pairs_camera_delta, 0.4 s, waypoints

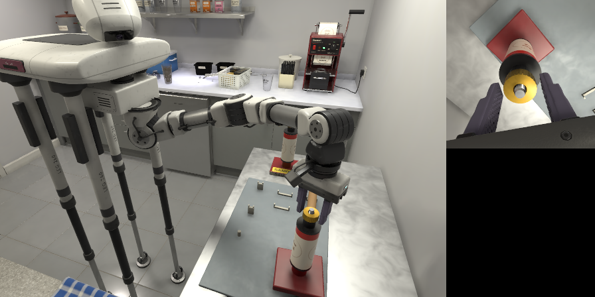R 209 151 620, 0 87 50, -71 -35 61, 46. Base. Camera 687, -1 -86 -50

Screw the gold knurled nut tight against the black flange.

position x=+0 y=+0 z=-1 rotation rx=-0.6 ry=-46.3 rz=-26.5 | base forward=+0 left=+0 turn_left=+0.0
